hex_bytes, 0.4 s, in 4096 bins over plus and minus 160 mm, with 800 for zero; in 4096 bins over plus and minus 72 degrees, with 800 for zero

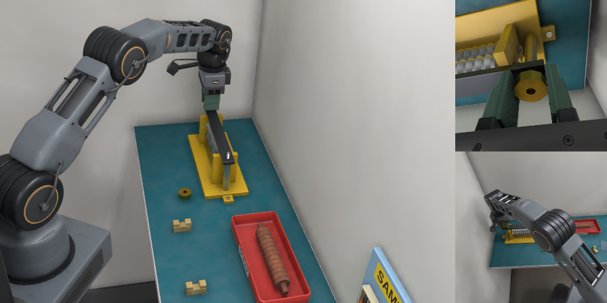R 1 770 1245, 0 100 0, -20 0 98, 31. Camera 898, 4 60 80, 100 -6 0

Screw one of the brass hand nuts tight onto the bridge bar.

8027FE8028027FFB5E8DF
